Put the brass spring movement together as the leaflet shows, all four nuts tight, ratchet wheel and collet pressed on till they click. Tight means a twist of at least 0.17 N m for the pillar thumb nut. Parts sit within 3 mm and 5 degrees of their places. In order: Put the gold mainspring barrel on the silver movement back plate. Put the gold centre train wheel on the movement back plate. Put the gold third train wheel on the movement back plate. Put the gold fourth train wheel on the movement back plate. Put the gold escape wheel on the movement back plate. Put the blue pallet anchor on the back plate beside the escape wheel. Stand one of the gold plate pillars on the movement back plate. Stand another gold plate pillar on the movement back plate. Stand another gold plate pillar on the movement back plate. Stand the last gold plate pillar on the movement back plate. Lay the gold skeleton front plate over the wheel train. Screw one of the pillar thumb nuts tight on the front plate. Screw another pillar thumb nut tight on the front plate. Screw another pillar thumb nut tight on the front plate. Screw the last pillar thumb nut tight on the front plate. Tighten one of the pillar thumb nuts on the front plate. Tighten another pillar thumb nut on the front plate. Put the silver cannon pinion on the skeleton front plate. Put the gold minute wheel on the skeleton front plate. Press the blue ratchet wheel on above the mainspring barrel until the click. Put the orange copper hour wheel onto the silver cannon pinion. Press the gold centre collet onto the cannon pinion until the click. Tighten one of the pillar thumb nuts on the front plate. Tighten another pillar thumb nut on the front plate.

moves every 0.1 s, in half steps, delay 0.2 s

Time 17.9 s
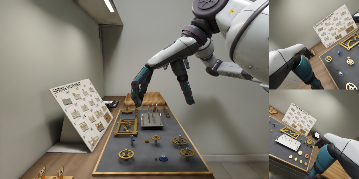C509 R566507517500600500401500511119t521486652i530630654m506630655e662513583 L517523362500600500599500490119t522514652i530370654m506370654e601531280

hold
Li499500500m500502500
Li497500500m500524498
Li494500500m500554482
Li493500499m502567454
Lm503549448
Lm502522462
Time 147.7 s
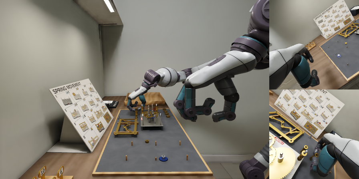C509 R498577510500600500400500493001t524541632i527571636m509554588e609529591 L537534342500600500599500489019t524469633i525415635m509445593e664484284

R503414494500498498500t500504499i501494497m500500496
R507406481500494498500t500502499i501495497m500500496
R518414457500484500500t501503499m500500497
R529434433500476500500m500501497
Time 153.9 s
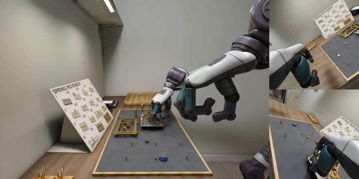C509 R527571447492600500417493445002t524541633i527571636m509556579e595538569 L537534342500600500599500489019t524469633i525415635m509445593e664484284

R500502500500502500500t500499500i500501500 L497474506500502500500
R500502500500504500500 L491470534500508500500i500498500
Rt500499500i500501500 L483478563500514500500
R498500502t500499500i500501500 L475498584500518500500
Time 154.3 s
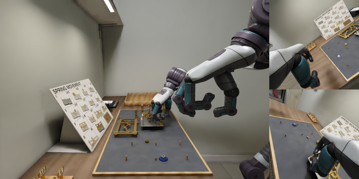C509 R528572447492600500416493446003t524540633i527572636m509556579e595538569 L537530344500600500599500487024t524472633i525411635m509445593e664483284

R498498502t500496500i499503500 L473514597500520500500
R498486500t500493500i499509499m500499504 L474522601500520500500e430468520
R500470500t500491501i498512499m500500507 L475524598500520500500e425466525
R500444502t500493501m500500507 L475522596502520500500e427470526
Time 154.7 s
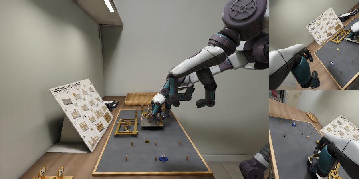C509 R527571448492600500416493446009t524536633i526576636m509556579e594538569 L531531365500600499596500472024t524473633i525411635m509445593e648476288

R501424510t500497500i499505500m500500508 L473524599502520500500
R503430538500504498500t500501500m500500506 L473524599502520502500
R508444570500508498500m500499506 L473522599502522502500
R511462593500510498500t500501500 L475522598500522500500e421482543
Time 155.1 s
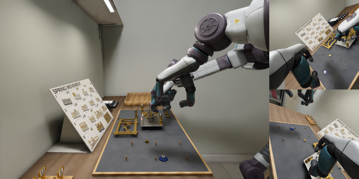C509 R528557451492600500415493447019t524530633i525585635m509555589e593531572 L526536386501600500591499458024t524473633i525411635m509445593e631471295

R512470601500512498500 L474522601500520500500e420484548
R513478603499512496500 L474522601502520502500e422488551
R512478601499512496500e561482572 L473524599502520502500e423492555
R514480599500512498500 L473524597500520502500e424498559
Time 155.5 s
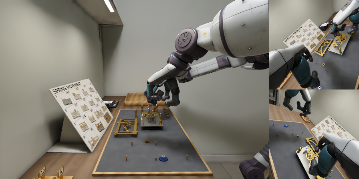C509 R531550472493600500411494454018t524531633i525585635m509554592e603525587 L520541408501600500583499444024t524473633i525411635m509445593e613468305

R514480601500512498500 L473522597500520502500e428500561
R513476603500510498500 L475522598502522500500e430500564
R512478601499510496500 L475524598502522500500e431506568
R512476601499512496500 L473522599500520502500e433510572
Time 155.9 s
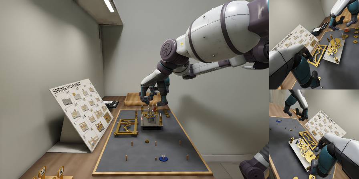C509 R534546494494600500408495462018t524531633i525585635m509554592e617520602 L515546429501600499573499432024t524473633i525411635m509445593e597467319

R512480601500512498500 L473522597500520502500e438512573
R514480601500512498500 L473526597502520500500e440522575
R512476601500512498500 L471520599502520502500e443520581
R512478601499512496500 L473524599500520502500e448524578
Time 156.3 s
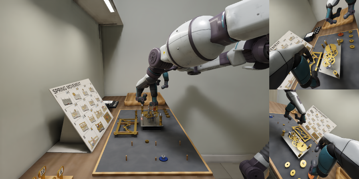C509 R536541516496600500405496470018t524531633i525585635m509554592e633512614 L509551451501600499561499421024t524473633i525411635m509445593e582470336

R512476601500512498500 L473522599502520502500e451528582
R514482601500512498500 L475530596500520500500e453538585
R510472602500512498500 L471516599500520502500e460534586
R514478601499510496500 L475524598500520502500e462538592
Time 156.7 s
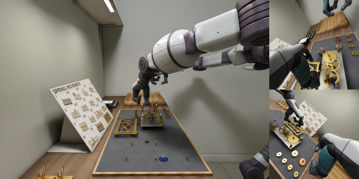C509 R539536538497600500402497479018t524531633i525585635m509554592e649503622 L503556472501600499548499413024t524473633i525411635m509445593e571476354

R514480601500510498500 L477530594502520502500e466544592
R512478601500512498500 L477538582502516502500e474544585
R512482599502512498500 L484556561500512500500e483548567
R511490593502512498500 L490548532500506502500
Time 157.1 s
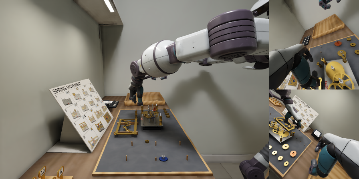C509 R542531560499600499401499487018t524531633i525585635m509554592e664494626 L498563492501600500535499406024t524473633i525411635m509445593e564485374

R511504581500510498500 L497538508500502502500
R507516550500506500500 L500518498
R503524522 L500506498
R501520504
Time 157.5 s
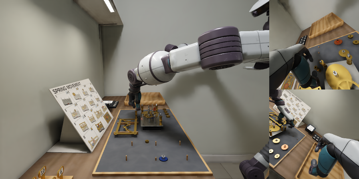C509 R544532577500600499400500494018t524531633i525585635m509554592e674488628 L497571497501600499532499405024t524473633i525411635m509445593e563491379

hold
hold
hold
hold
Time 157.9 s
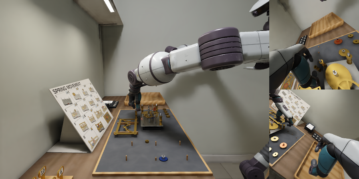C509 R544534577500600500400500494018t524531633i525585635m509554592e675488628 L497571497500600500532500405024t524473633i525411635m509445593e563491379

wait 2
L502506502t500497500i500503500
L505510503t500495500i500505500
L504518501
L500522500i501505500
L500524500i501505500
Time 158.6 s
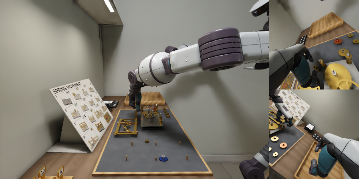C509 R544534577500600500400500494018t524531633i525585635m509554592e675488628 L497572497500600500532500405019t524470633i525414635m509445593e563492379

L500518500t500499500i501505500
L500512500t500498500i500505500
L500508500t500497500i500505500
Lt500496500i500505500e500496500
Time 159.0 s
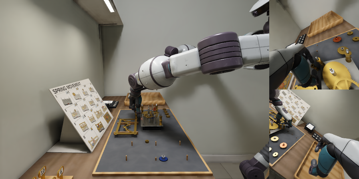C509 R544534577500600500400500494018t524531633i525585635m509554592e675488628 L497576497500600500532499405014t524467633i526420635m509445593e563495380

Lt500496500i501505500
Lt500496500i501505500
Lt500497500i501505500
Lt500497500i500505500
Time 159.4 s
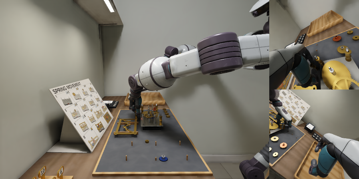C509 R544534577500600500400500494018t524531633i525585635m509554592e675488628 L497577497500600500532500405007t524463633i527426635m509445593e563495380

Lt500499500i499500500
Lt500498499i500502499m500500499
Lt501495497i501505497m500500496
Lt501492496i502508496
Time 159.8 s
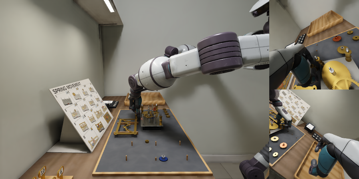C509 R544534577500600500400500494018t524531633i525585635m509554592e675488628 L497577497500600500532500405003t524461634i527429636m509445593e563495380

L500498500t501493497m500500496
L500488500t501492497i502509496m500500496
L502476498m500500496
L501456492500498500500m500500496
